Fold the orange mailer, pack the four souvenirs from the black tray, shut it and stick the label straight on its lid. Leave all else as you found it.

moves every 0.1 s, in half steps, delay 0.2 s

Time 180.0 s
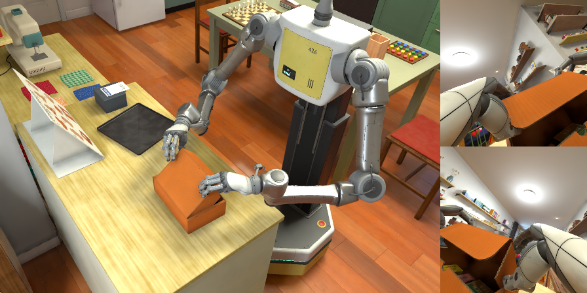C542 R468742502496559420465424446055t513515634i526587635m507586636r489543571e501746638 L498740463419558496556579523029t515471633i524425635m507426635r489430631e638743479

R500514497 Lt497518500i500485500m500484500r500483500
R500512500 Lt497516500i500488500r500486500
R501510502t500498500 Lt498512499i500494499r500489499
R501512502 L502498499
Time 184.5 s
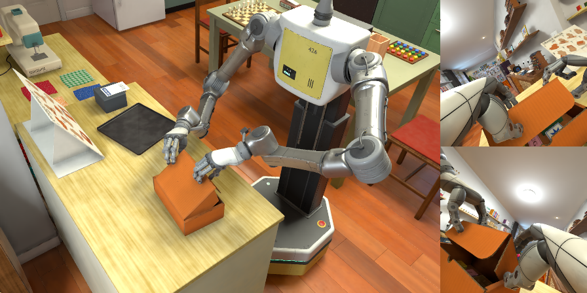C542 R468745501496559419465424446050t514520633i526586636m507587635r489544571e503747637 L496735476453588493580546538039t514475634i525421635m506418635r489421631e609677440

Rt496472498 L496516495485510533500t499496499i500504499r499503500
L498516494487510531500t499496500m500502500r500502500
L499512496492508522500t499497500
Rt496472497 Lt499497500i500503500r500501500
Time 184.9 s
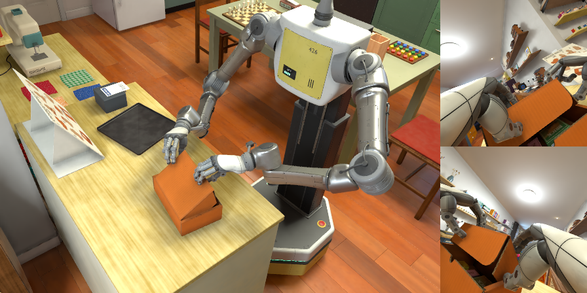C542 R468744501496559419465424446051t513519634i526587636m507587635r489544571e503747637 L494737475432573488568568527034t515472633i525423635m506422634r488426631e616692442

Lt499498500m500501500
Rt496476498 Lt498499500
Rt496475498 Lt498500500i500502500
Rt497481499 Lt498501500
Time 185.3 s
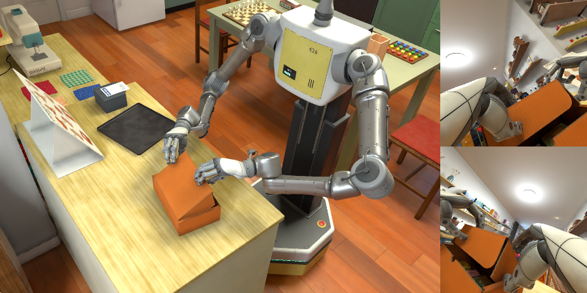C542 R468744501496559420465424446053t513518633i526587636m507587635r489544571e502747637 L494738474425565489562575522031t515472634i525424635m506423635r488426631e618697444

Rt497482499 Lt498501500i500501500
Lt498501500
Rt498484499 L500508500498504504500t498495499i500503499m500501500r500501500
Rt497483499 L504522502496512508500t498495499
Rt497483500 L508532501498516510500t498494499i500504499m500502500
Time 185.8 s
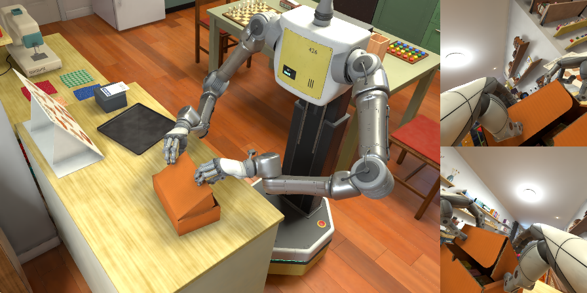C542 R468745501496559420465424445051t514519632i526587636m507587635r489544571e503747637 L494738474425566489562575522032t515473634i525424635m506423635r488427631e619697443

Rt497483500 L508534501498518510500t498495499r500502499e508510504
Rt497484500 L506526501498514507500t498495499i499504500
L501512502t498496499i499505500
Lt498495499m500501500r501500500
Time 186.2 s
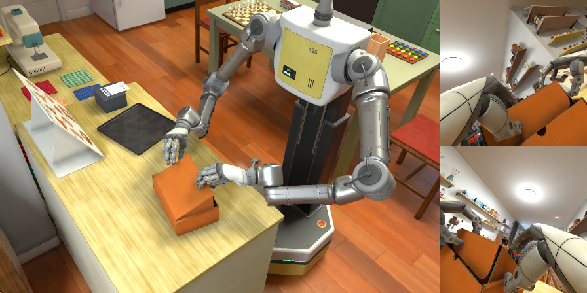C542 R468745501496560420465424445051t514519631i526587636m507587635r489544571e503747637 L495744474420559496558580514030t515471634i525425635m506425635r488427631e621700445

L498500501t498495499m500502500
Lt498495499i500504499
Lt498494499
Lt497494499r499500500
Lt497494499i500504499
